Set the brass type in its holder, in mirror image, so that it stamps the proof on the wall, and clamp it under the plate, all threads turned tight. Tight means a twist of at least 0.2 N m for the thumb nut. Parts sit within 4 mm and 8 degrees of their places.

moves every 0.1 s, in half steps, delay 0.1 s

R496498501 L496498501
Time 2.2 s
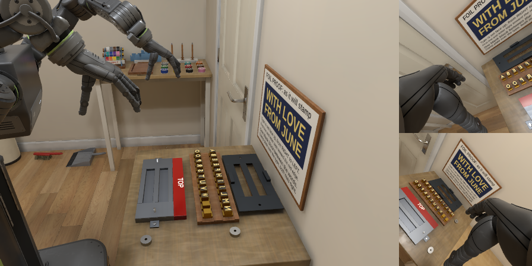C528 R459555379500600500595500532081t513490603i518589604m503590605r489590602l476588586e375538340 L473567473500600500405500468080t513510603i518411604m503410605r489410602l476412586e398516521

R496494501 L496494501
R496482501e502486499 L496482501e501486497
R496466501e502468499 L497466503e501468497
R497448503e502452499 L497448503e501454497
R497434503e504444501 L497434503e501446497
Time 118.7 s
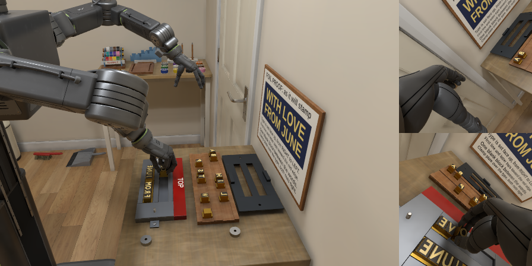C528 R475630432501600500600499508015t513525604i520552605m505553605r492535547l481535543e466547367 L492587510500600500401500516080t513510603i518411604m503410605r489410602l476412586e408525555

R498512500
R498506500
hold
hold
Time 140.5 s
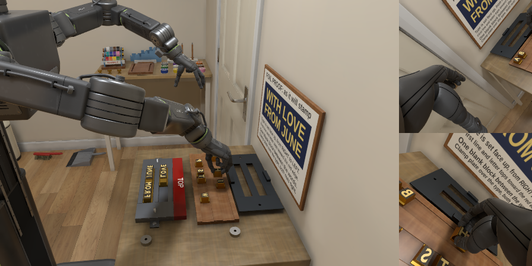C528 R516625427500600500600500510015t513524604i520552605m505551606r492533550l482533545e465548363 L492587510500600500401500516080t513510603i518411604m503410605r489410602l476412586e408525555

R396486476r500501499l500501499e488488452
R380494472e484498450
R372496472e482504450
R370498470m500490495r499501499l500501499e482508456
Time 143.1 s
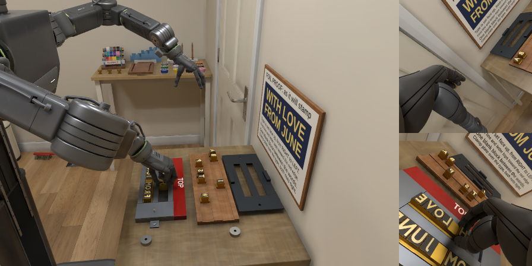C528 R476632419500600500599500512015t513524604i520552605m506552605r491536547l481535543e460554349 L492587509500600500401500516080t513510603i518411604m503410605r489410602l476412586e408525555

Rt500499500i500501500m500501500
Rt500498500i500501500m500501500
Rt500498500i500502500m500502500
Rt500498500i500503500m500503500
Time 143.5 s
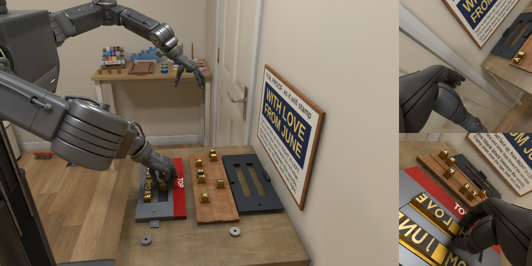C528 R476632419500600500599500512018t513522605i520553605m506553606r491536547l481535543e460554349 L492587509500600500401500516080t513510603i518411604m503410605r489410602l476412586e408525555

Rt500494500i500507500m500508500r500500502l500498502
Rt500496500i500507500m500507499r500499503l500499502
Rr500498506l501498504
hold
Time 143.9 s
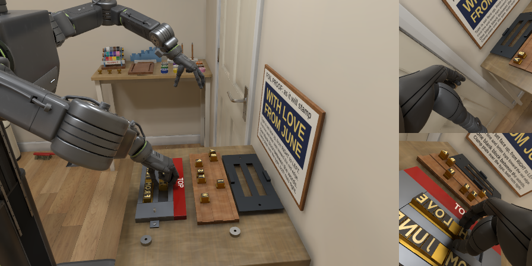C528 R476632420500600500599500512029t512518605i520559606m506560606r491535549l481534544e460554349 L492587509500600500401500516080t513510603i518411604m503410605r489410602l476412586e408525555

Rr500500503l500500501
Rr500500503l500500501
R498496498r500500502l500500501
R498490498e504490504
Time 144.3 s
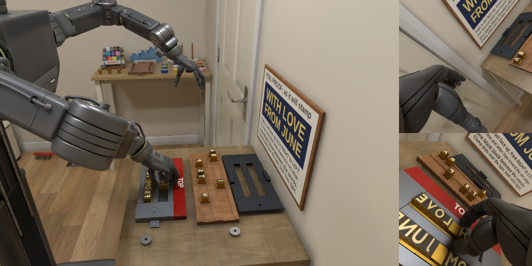C528 R476632420500600500599500512032t512517604i520562606m506562605r492534554l482533547e460554349 L492587509500600500401500516080t513510603i518411604m503410605r489410602l476412586e408525555

R498482498r500500501l500500501
R498470500l500500501
R508466502l500500501
R526468506500502498500l500500501
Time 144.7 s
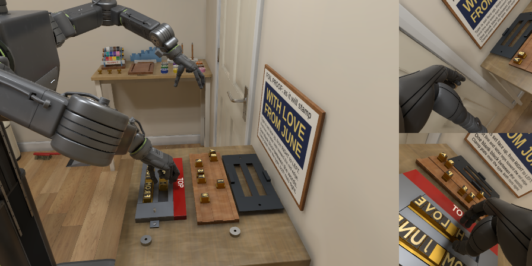C528 R476629420500600500599500512032t512517604i520562606m506562605r492534555l482533548e460552349 L492587509500600500401500516080t513510603i518411604m503410605r489410602l476412586e408525555

R554476510
R580486516500502500500l501500501e512480522
R598492522500502500500e516480532
R608496524502504500500e518482540
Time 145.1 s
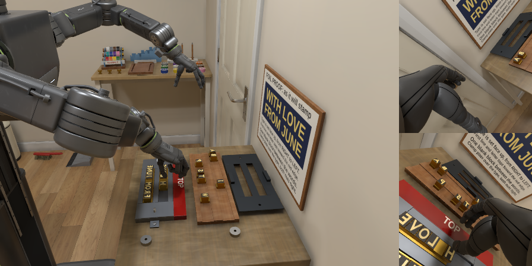C528 R483626421500600499599500511032t512517604i520562606m506562605r492534555l482533549e461549350 L492587509500600500401500516080t513510603i518411604m503410605r489410602l476412586e408525555

R604498524e516490540
R590500518e512500536
R564500512
R536498506
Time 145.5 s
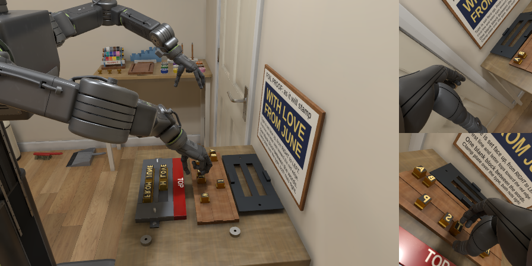C528 R501626425500600500600500509032t512517604i520562606m506562605r492534555l482533550e464547356 L492587510500600500401500516080t513510603i518411604m503410605r489410602l476412586e408525555

hold
R504498500
R500500500500500500500
hold
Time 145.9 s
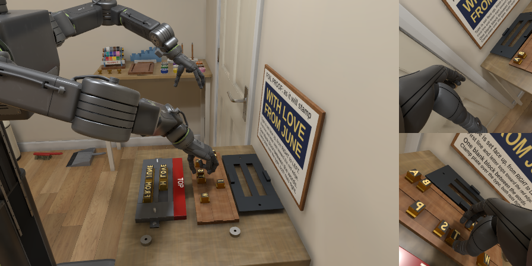C528 R505625426500600500600500509032t512517604i520562606m506562605r492534555l482533550e464547358 L492587509500600500401500516080t513510603i518411604m503410605r489410602l476412586e408525555

R498500498
hold
hold
hold
R498498496
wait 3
R496516498t500505500i500494500m499495500
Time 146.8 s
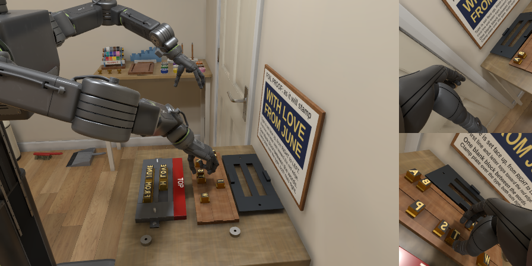C528 R505626426500600500600500509032t512517604i520562606m506562605r492534555l482533550e464547358 L492587509500600500401500516080t513510603i518411604m503410605r489410602l476412586e408525555

R496532500500498500500
R496536500t500505500i500494500
R498526498t500504500i500494500m500496500
R498514498t500504500i500494500m500496500
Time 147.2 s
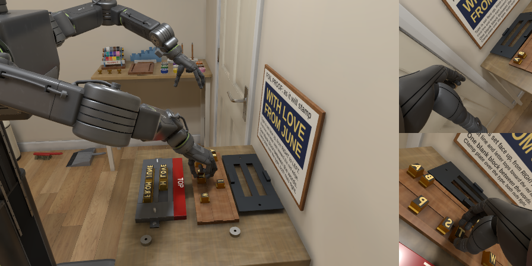C528 R504630426500600500600500510021t513522604i520556606m505557605r492534555l482533550e464550358 L492587509500600500401500516080t513510603i518411604m503410605r489410602l476412586e408525555

Rt500504500i500494500m500496500
Rt500499500i499499499m500495500
Rt501505498i499496498m500499499
Rt501514496i498493497m500496498r500500498l500500499
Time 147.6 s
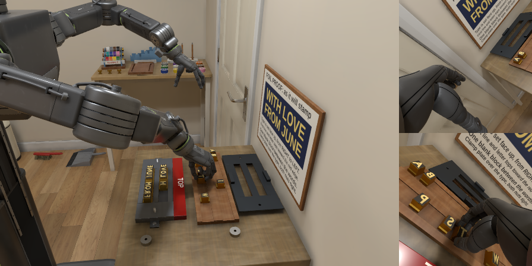C528 R504631426500600500600500510017t512523605i521552606m505554605r492534555l482533550e464551359 L492587509500600500401500516080t513510603i518411604m503410605r489410602l476412586e408525555

Rt502522493i498489497m500493497l500500498
Rt502521493i498489497m500492497r500500497
R498498498l501500498
R498492498i499488496m499491496r500500498l501500498
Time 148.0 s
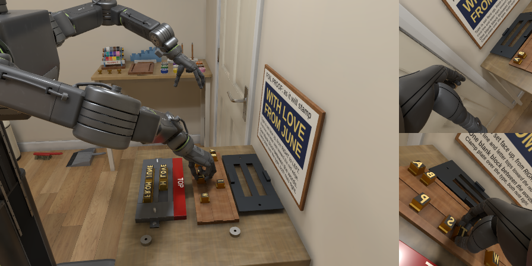C528 R504631426500600500600500510015t512525604i520552606m505553605r492534553l482533548e464551359 L492587509500600500401500516080t513510603i518411604m503410605r489410602l476412586e408525555

R498484498r500500498
R498470498r500500498l500500498
R494458498e502472490
R478456490r500500498l500500498e500470484
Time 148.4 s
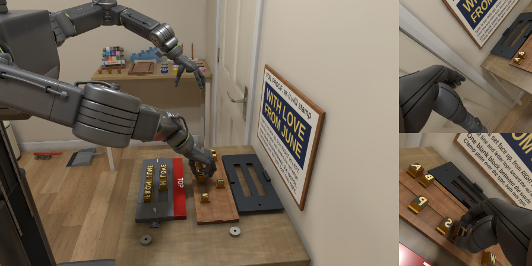C528 R504629426500600500600500510015t512525604i521552606m505553605r492534551l482533546e464550358 L492587509500600500401500516080t513510603i518411604m503410605r489410602l476412586e408525555

R458460480e496472474
R430474468
R408486458t503520493r500501498l500501499
R394494452
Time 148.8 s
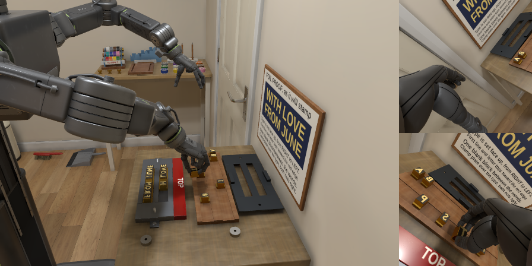C528 R497623423500600500600500510015t512525604i521552606m505553605r492534549l482533544e463546354 L492587510500600500401500516080t513510603i518411604m503410605r489410602l476412586e408525555

R390500450e476504448
R402510456
R418518464
R446518478
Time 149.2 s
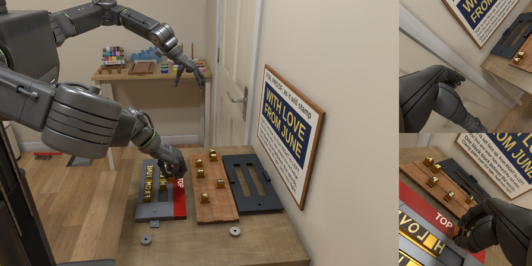C528 R483623417500600500600500510015t512525604i521552606m505553605r492534548l482534543e459546345 L492587509500600500401500516080t513510603i518411604m503410605r489410602l476412586e408525555

R470510488
hold
hold
hold
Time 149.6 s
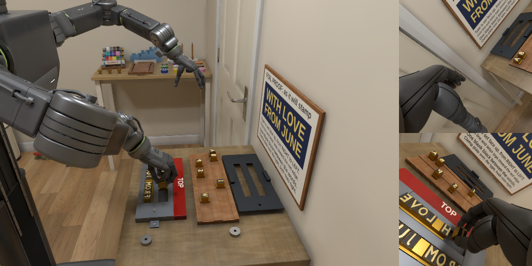C528 R477625414500600500600500510015t512525604i521552606m505553605r492534548l482534543e458548343 L492587509500600500401500516080t513510603i518411604m503410605r489410602l476412586e408525555

hold
R498510500502510500500
R498520502504520498500
R498526502504520498500
R498528502
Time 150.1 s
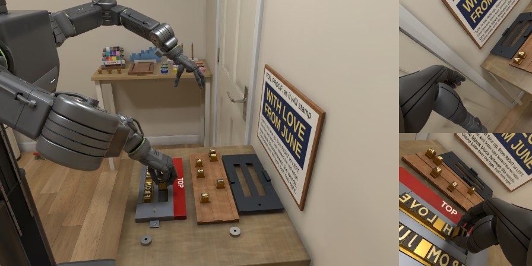C528 R476627414500600501600500506015t512525604i521552606m505553605r492534548l482534543e458550344 L492587509500600500401500516080t513510603i518411604m503410605r489410602l476412586e408525555

R498526500
R498520500
R496514500
hold
